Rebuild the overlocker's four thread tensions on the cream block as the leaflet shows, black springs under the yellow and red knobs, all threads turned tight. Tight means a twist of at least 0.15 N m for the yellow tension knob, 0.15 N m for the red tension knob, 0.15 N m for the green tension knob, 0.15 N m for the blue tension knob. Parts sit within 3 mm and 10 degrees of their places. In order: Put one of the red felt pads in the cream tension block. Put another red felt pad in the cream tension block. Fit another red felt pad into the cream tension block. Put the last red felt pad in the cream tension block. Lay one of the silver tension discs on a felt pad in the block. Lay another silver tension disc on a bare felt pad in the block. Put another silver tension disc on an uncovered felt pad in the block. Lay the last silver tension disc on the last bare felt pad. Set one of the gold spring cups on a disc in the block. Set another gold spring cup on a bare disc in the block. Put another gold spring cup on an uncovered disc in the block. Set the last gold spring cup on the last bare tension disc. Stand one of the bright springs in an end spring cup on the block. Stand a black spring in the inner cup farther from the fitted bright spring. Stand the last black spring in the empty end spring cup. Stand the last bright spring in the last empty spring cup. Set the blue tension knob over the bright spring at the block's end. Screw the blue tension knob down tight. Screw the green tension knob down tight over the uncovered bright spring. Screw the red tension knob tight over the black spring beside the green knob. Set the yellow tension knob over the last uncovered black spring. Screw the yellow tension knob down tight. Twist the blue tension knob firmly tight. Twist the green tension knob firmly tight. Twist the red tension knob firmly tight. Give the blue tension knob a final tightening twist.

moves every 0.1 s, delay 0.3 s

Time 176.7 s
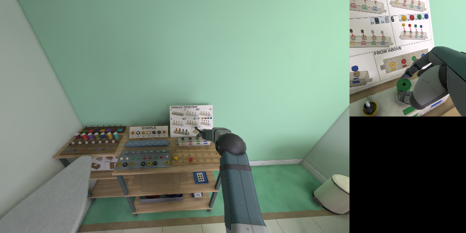C532 R549670444456580541568500574010t508530623i518567626m507545563e550582326

R500486499495495495500t507484500i497510499m500498507
R498480498492491491500t505491501i498505500m500498507
R495485491493491491500t503499501i499500500m499500506
R492495484495492493500m499501504
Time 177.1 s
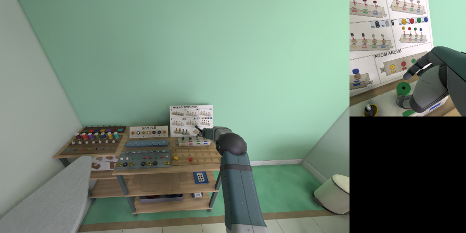C532 R549667444457582537566500576028t512517624i516577626m507543567e550580325

R491500482496493494500m500501503
R491501481496493494500t501501500
R491503480496492494500
R490506478496492494500
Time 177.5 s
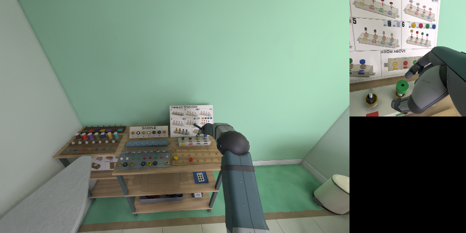C532 R547663438463590525555500583029t514516624i515577626m506543573e549575322

R489508478497492495500
R489508479497492495500
R490509478497492495500
R490509478497492495500
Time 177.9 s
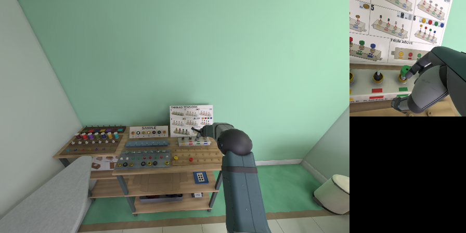C532 R543666428469594516545499589029t515516624i515577626m507543574e547570318

R489509478498492495500
R489508478498492495500
R490509478498492495500
R490509479498491495500
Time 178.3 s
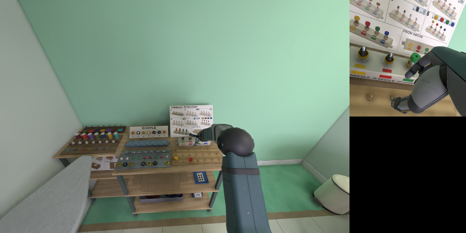C532 R539670418475596510534499594029t515516624i515577626m507543574e546566315

R489509478498491495500
R489508478498491495500
R491507480499492495500
R492508483499492495500
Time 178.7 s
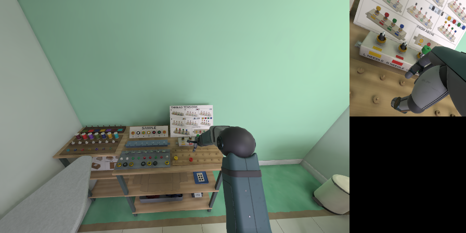C532 R535674408482598504521499598029t515516624i515577626m507543574e544563312

R492507484499491495500
R491506484499491495500
R491507483499489493500
R492507484500487492500
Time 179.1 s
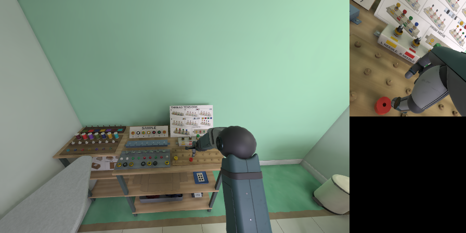C532 R532677401489599502510499600029t515516624i515577626m507543574e542562310

R495503491500491494500
R498500497
R499500500
R499500500500500500500
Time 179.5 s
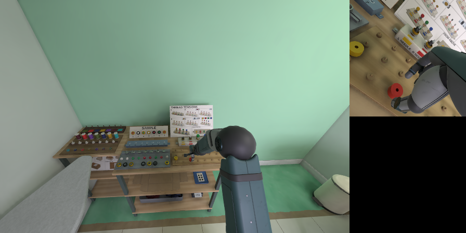C532 R529680394500600500492500600029t515516624i515577626m507543574e541560308

R499501500t500505500i500495500
R500506500
R500512500t500505500i500494500
R500513500t500504500i500494500
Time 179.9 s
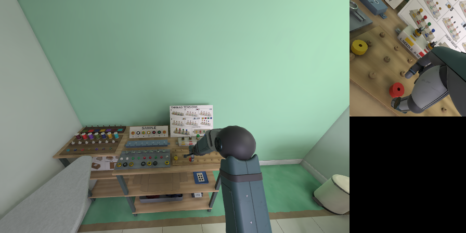C532 R529680394500600500491500600028t515517624i515576626m507543574e540560308

R500510499t500504500i500494500
R500505500t500504500i500494500
Rt500504500i500494500
Rt500505500i500494500
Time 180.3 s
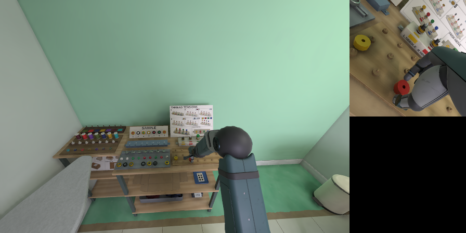C532 R529684394500600500491500600019t515522625i515570626m507543574e540562310

Rt500502499i500497499
Rt500505499i501494498m500500499
Rt500509498i501490497m500500497
R500499500t501511497i502490497
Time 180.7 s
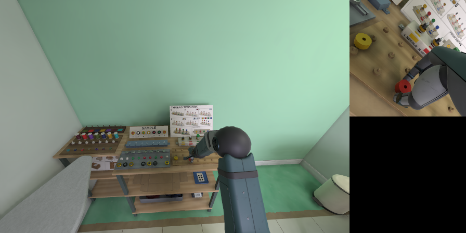C532 R529685394500600500491500600014t515525625i515565626m507543574e540563311

R500494499t501512497i502489497m500500497
R500489501m500500497
R501483510i501489497m500500497
R502479521500501500500m500500497
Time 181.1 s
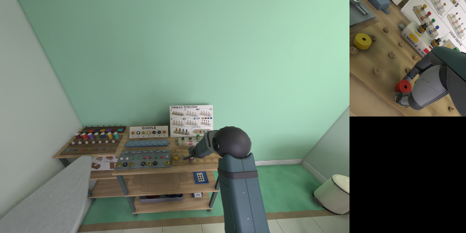C532 R529684394500600500491500600012t515527624i516564625m507544571e540562310

R503481534
R503484544500501500500m500500497
R504485550500501500500
R504487551500501500500m500500497
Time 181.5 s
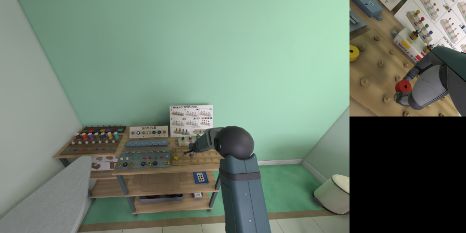C532 R530676403500600500492500600012t515527624i515564625m507544567e541562311

R504488551
R505488550501501500500
R505489546m500501499
R503491540501501500500
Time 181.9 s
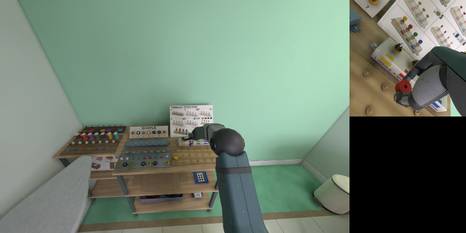C532 R531670425500600499494501600012t515527624i515564625m507544564e541573320

R502496529
R502499519
R501500510
hold
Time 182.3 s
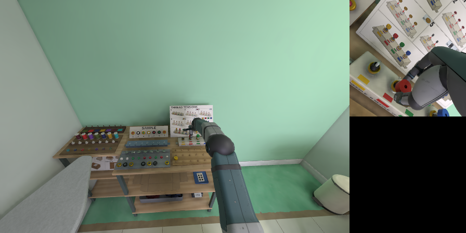C532 R532667442500600499495501600013t515527624i515564625m507545563e542587329

hold
R500499500
hold
R500502500
R500504500501501501500
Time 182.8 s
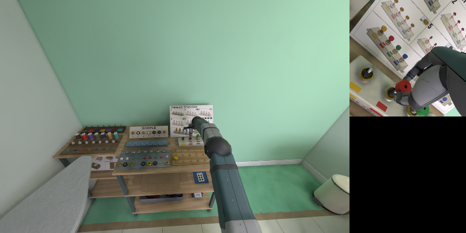C532 R532667444500600500495500600013t515527624i515564625m507545563e542590331

R500506500
R500507500500500500500
R500505500
R500502500
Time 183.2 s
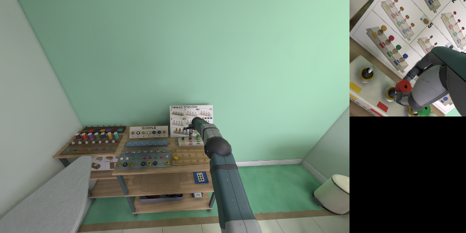C532 R532669444499600501496499600013t515527624i515564625m507545563e542591331

hold
hold
R501500494t500505499i501495499
R502500489t500501500i500500501
R507500488499501500500t500496500i500500499
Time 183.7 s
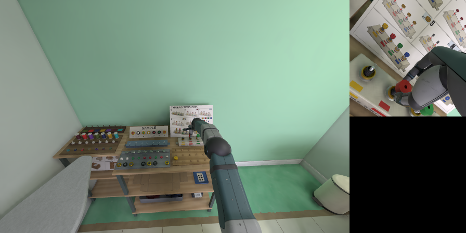C532 R532670444500600500496500600013t515526624i515564625m507545563e542591331

R511501489499502500500t500492501i500499499
R511501488i501498498m500499503
R507501486m500500506
R501501485i502495498m500498507
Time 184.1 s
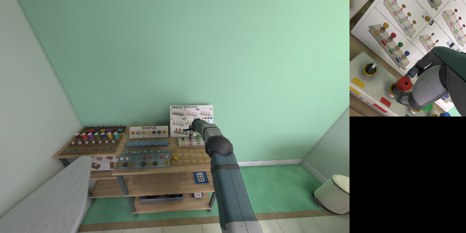C532 R534669441500600501497499600019t515526624i514575627m507545563e543586329

R495501486i502493499m499500506
R489500489499498500500i503491499m499500505
R483500493500497500500i503492499
R479501500500497500500
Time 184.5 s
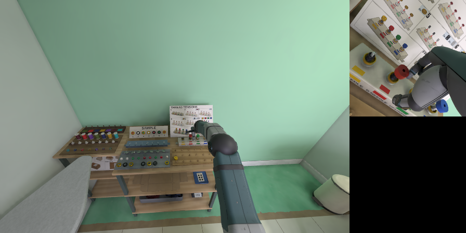C532 R537670436500600501498499600024t515521625i514577625m507543570e543581326

R481502506499497499500i501502501m500500502
R489502511i500505502
R496501513500499500500i500507502
R502501514500500500500i499507502
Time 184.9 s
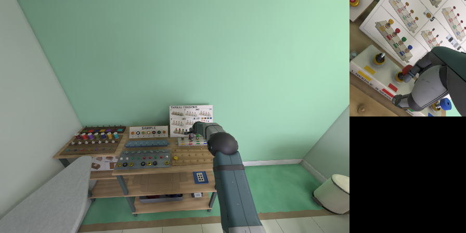C532 R531669435499600501495499600018t515521625i517564623m506543573e541581326

R508500513500501500500i499508501
R513501509500502500500i498508501
R517501504500503500500i498506501
R516501497i498502500
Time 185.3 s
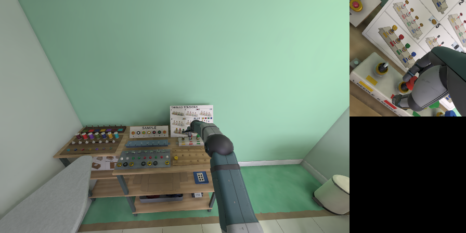C532 R530670440500600500494500600020t515521625i517568625m506543574e541586329

R513500492500502500500i498498500
R507500488i499496499
R503500486i500494499
R497500487i501493499
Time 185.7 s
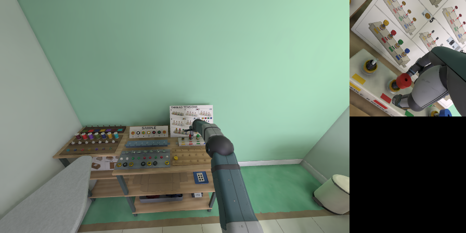C532 R535670440500600500497500600025t515521625i515579626m506543574e543586328

R491499488500499500500i501491499
R485500492500497500500i502490499
R481500498
R478500504500496500500i502496500
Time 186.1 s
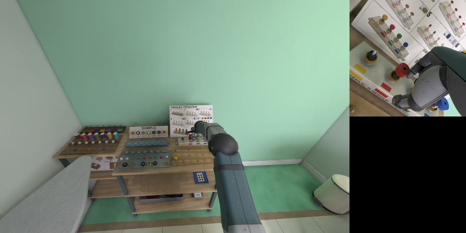C532 R536670435499600501498499600025t515521625i513579625m506543574e543580325

R483501509
R492502513i500504501
R500501514i499505501
R506500513500501500500i499507501
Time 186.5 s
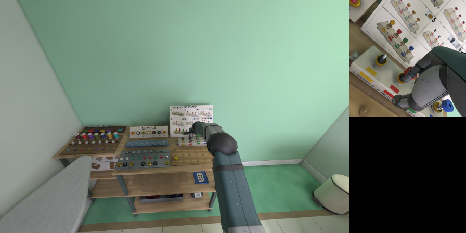C532 R530670435500600501494499600019t515521625i516566624m506543574e541581326

R512500511500502500500i499508501
R517500506500502500500i498509501
R519501500500502500500
R515501494500502500500i498499500
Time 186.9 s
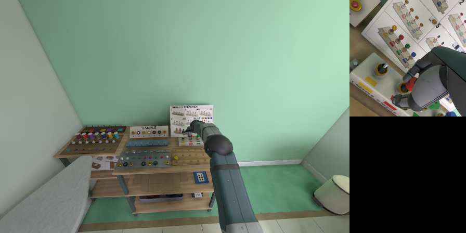C532 R530670440500600501494499600020t515521625i517569625m506543574e541587329

R510500490500502500500i499496500
R504500487i499495500
R499500486500500500500i500493500
R493500488499499500500i501491499
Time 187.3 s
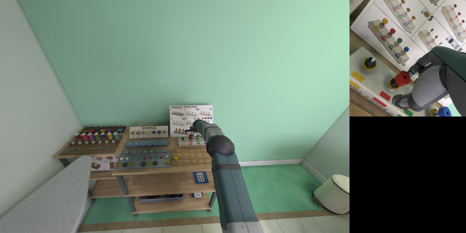C532 R536670439500600501497499600025t515521625i514579626m506543574e543585328

R488500491499498500500i502490499
R483500496500497500500
R478500501500496500500i502493499
R480500508
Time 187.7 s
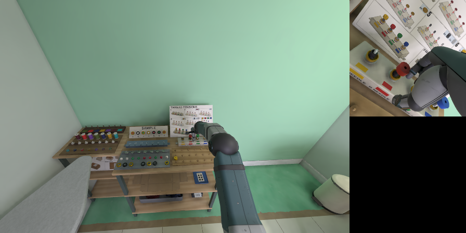C532 R536670435499600500498500600024t515521625i513577626m506543574e543581326

R488501512500498500500i501504501
R498501514i500505501
R504501514500500500500i499507501
R510501512500502500500i498507501
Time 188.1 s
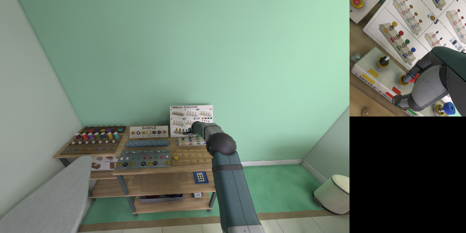C532 R530670436500600500494500600019t515521625i516565624m506543574e541582327

R514500509i498508501
R513500504i498506501
R507501501500501500500i498501500
R502500500
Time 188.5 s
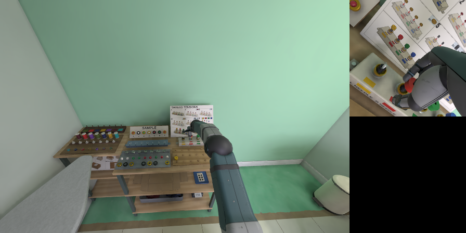C532 R531670441500600500495500600022t515521625i516573626m506543574e542587329

R500499500i499497499
R500499500i500496499
Ri500495499
hold
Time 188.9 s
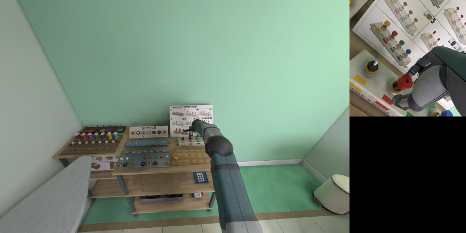C532 R533671441500600500496500600024t515521625i514577626m506543574e542588329

R499499499i501494500
hold
Ri501493500
Ri501492499
hold
R502500498i501491499
R507500496500501500500
R510499492i501491499
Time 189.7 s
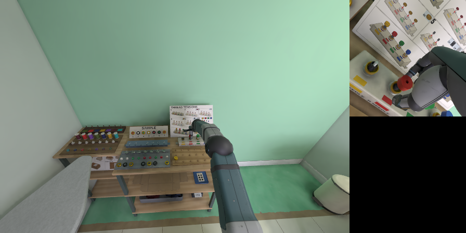C532 R533670441500600501496499600024t515521625i515576626m506543574e542588329

R509500488499501500500i501489498
R505500486
R498500485500500500500i502487498
R492500487500499500500i502489498
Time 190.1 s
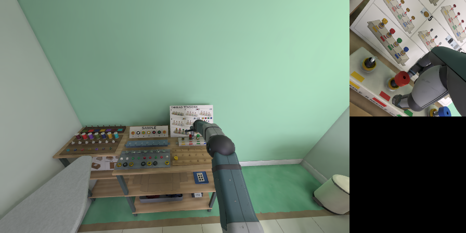C532 R536670440500600501497499600024t515521625i514577626m506543574e543586328

R486500490500498500500
R485500496500498500500i501500500
R486500501500498500500i500505501
R488501506500498500500i500507502
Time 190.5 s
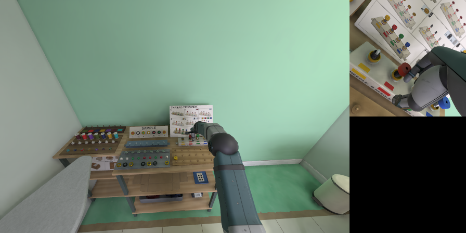C532 R534670434499600501497499600017t515521625i516564623m506543574e542580326

R491501510i499509502
R496501512499499500500i499509502
R502501514i499509501
R507501513500501500500i499508501
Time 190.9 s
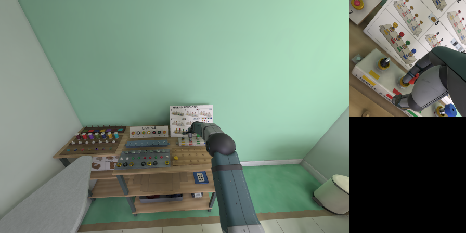C532 R529670436499600501494499600018t515521625i516566624m506543574e541582327

R512500509500502500500i498507500
R516500504500502500500i498505500
R517500499500503500500i498502500
R515500494i499498500
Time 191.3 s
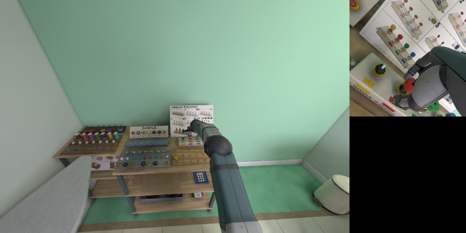C532 R531670441500600500495500600023t515521625i516575626m506543575e541587329

R512500490501502500500i500496500
R506500488i501495500
R499500487500500500500i501495500
R493500488499499500500i501495499
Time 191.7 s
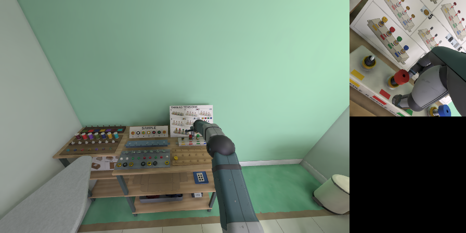C532 R537671439500600500498500600025t515521625i514578626m506543574e543585328

R487500491499498500500i501493499
R481500495500497500500i502493499
R476500501500496499500i502495500
R478502507500496499500i501502501
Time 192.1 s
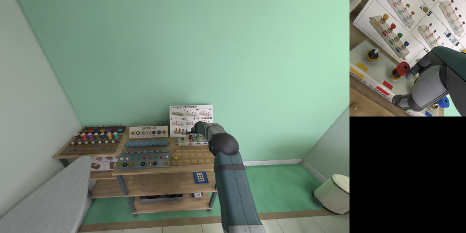C532 R536671435499600500498500600024t515521625i514576625m506543574e543581326

R486503511i500505501
R496500512i500504501
R503499512
R508500510500501500500i499502500
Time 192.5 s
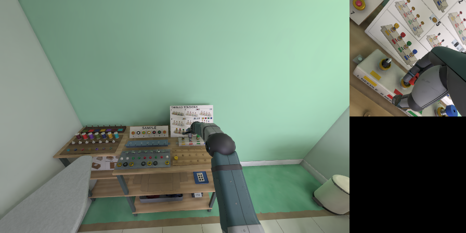C532 R529671435500600501494499600020t515521625i516569625m506543574e541581326

R512500507500502500500
R515500503500502500500i498503500
R516500500500503500500
R515500501
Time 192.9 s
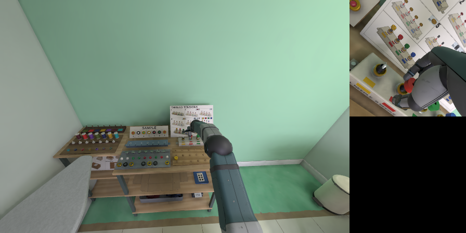C532 R531670440500600500494500600022t515521625i516574626m506543575e541587329

R510501507i499494499
R501500509i500494499
R493500507500499500500
R492500503i500499500
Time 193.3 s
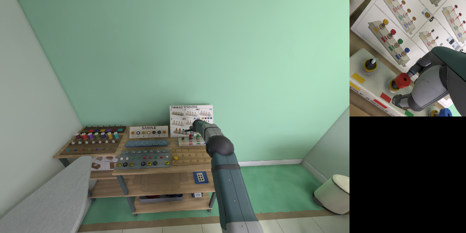C532 R534671441500600500497500600024t515521625i515576626m506543574e542587329

hold
R499500500
hold
hold
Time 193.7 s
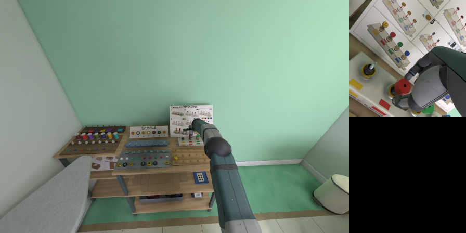C532 R533671444500600500496500600022t515521625i515572625m506543574e542591331

R498499500501489492500
R497498499502479485500
R497499498504476482500
R497500498505477483500
R498500499503486490500
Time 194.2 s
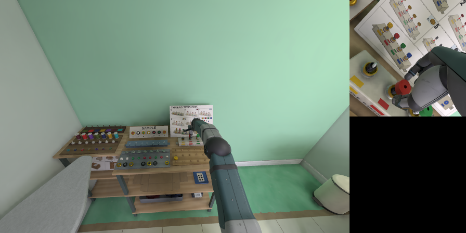C532 R532670444511599503480499598022t515521625i515573625m506543574e541591331

R500500500501496497500
hold
R500500500500500500500
hold
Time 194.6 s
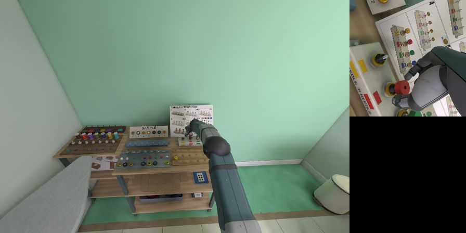C532 R532670444525596512459500591022t515521625i515573625m506543574e540589330

Rt499506500i500496500
hold
Rt500506500i500495500
Rt500506500i500495500
Rt500500499i500495500
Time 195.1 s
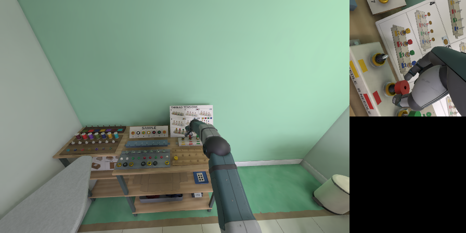C532 R532670444525596512459500591017t515525625i515570625m506543574e540589330

Rt500500499i500495500
Rt501509498i501494499
Rt502524493i503481493m500500497
Rt504537486i506469486
Rt504539483i506466483m500500497
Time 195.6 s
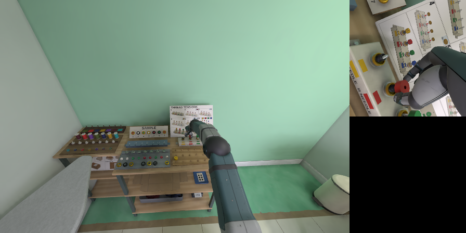C532 R532670444525596512459500591014t515525624i515566626m506543574e540589330

R500499500500501501500i507466483m500500497
R501499501498509507500m500500497
R503499502496517513500m500500497
R504499502496520515500t506538482m500500497
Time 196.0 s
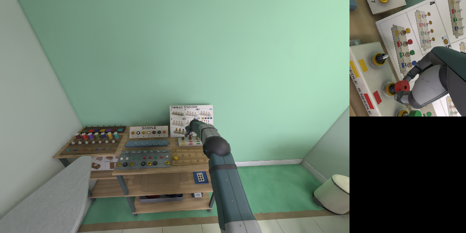C532 R532670444525596511460500592010t515529624i516564625m506543571e540589330

R504499502497521515500
R503499501498522515500m500500497
R504499500499522516500
R505500500501521516500t512538483m500500497
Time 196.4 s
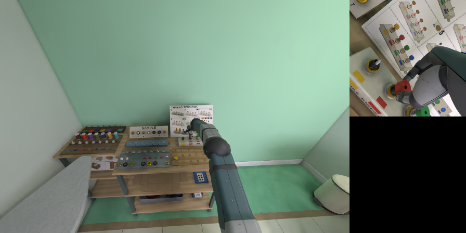C532 R532670444506600501487499599010t511529624i516564625m506544567e541591331

R505500499503521515500
R505500498504521516500
R505501498505521517500t515538483m500501499
R504501497506520517500
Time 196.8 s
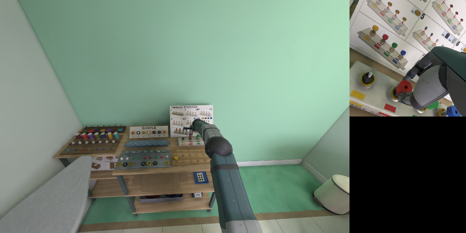C532 R532670444483598504519499598009t508530624i516564625m506544564e543589330

R504502497508519517500
R504502496510519518500
R504503496511517518500t517537483i506467484
R503502497508510511500
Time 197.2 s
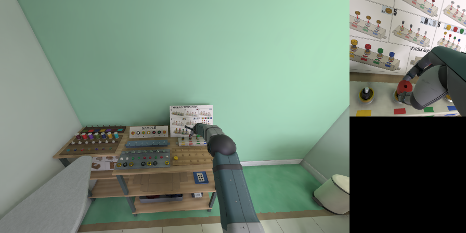C532 R532670444462590521548500588009t508530624i516564625m506544563e543584328

hold
hold
R502500500t512528489i504473489
R502499500t504510498i501490498
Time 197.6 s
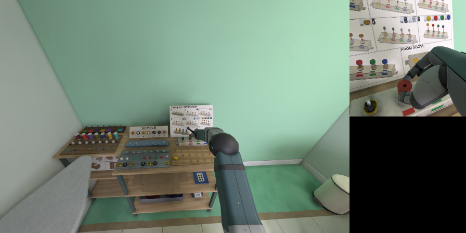C532 R532670443452580537561500579009t510531624i516565625m506544563e544581326

R502498500t500499500i499501500
R501496500t499497500i498503500
R502495500t500495500i499504500
R501493500t504485500i500513499m500499505
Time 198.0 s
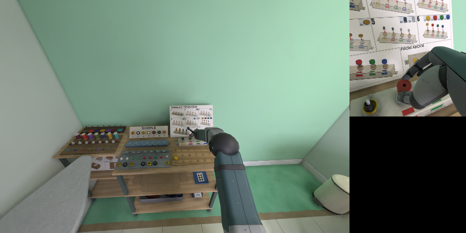C532 R533670443452580537561500579011t509530624i517567626m506544563e544581326

R500490500497497496500t505486500i499511499m500500506
R498488500494493492500t504492500i499505499m500500507
R498487500494491491500t503499500m500500506
R497488498494491491500i500499500m500499505
